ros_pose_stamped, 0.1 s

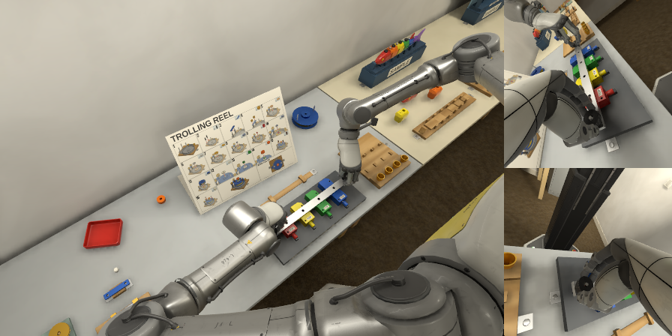R 436 -196 71, 0 -1 -100, -80 60 -1, 23, tips 15 31 134, 26 70 135, 8 70 135, -11 46 60. L 435 138 72, 1 0 -100, -13 99 0, 23, tips 15 -28 134, 24 -68 135, 8 -66 134, -11 -45 61. Base. Camera 156 422 952, 47 -35 -81, -60 -80 -1
right_pose: {position: {x: 0.4364, y: -0.1961, z: 0.0713}, orientation: {x: 0.445, y: -0.895, z: 0.005, w: 0.003}}
right_gripper: {position: 0.0228}
right_thumb: {thumb_x: 0.0154, thumb_y: 0.0312, thumb_z: 0.1340}
right_index: {index_x: 0.0262, index_y: 0.0701, index_z: 0.1349}
right_middle: {middle_x: 0.0079, middle_y: 0.0704, middle_z: 0.1346}
right_ring: {ring_x: -0.0113, ring_y: 0.0460, ring_z: 0.0605}
left_pose: {position: {x: 0.4351, y: 0.1377, z: 0.0716}, orientation: {x: -0.066, y: 0.998, z: 0.002, w: 0.004}}
left_gripper: {position: 0.0228}
left_thumb: {thumb_x: 0.0149, thumb_y: -0.0282, thumb_z: 0.1338}
left_index: {index_x: 0.0244, index_y: -0.0680, index_z: 0.1354}
left_middle: {middle_x: 0.0078, middle_y: -0.0664, middle_z: 0.1343}
left_ring: {ring_x: -0.0106, ring_y: -0.0453, ring_z: 0.0609}
base: {forward: 0.0000, left: 0.0000, turn_left: 0.000}

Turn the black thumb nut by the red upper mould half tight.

right_pose: {position: {x: 0.4360, y: -0.1950, z: 0.0723}, orientation: {x: 0.262, y: -0.965, z: 0.001, w: 0.001}}
right_gripper: {position: 0.0078}
right_thumb: {thumb_x: 0.0204, thumb_y: 0.0723, thumb_z: 0.1149}
right_index: {index_x: 0.0228, index_y: 0.0506, index_z: 0.1280}
right_middle: {middle_x: 0.0061, middle_y: 0.0507, middle_z: 0.1257}
right_ring: {ring_x: -0.0114, ring_y: 0.0463, ring_z: 0.0606}
left_pose: {position: {x: 0.4352, y: 0.1399, z: 0.0719}, orientation: {x: 0.130, y: 0.991, z: 0.003, w: 0.000}}
left_gripper: {position: 0.0081}
left_thumb: {thumb_x: 0.0189, thumb_y: -0.0692, thumb_z: 0.1168}
left_index: {index_x: 0.0217, index_y: -0.0446, index_z: 0.1255}
left_middle: {middle_x: 0.0058, middle_y: -0.0484, middle_z: 0.1263}
left_ring: {ring_x: -0.0116, ring_y: -0.0463, ring_z: 0.0599}
base: {forward: -0.0001, left: 0.0000, turn_left: 0.001}
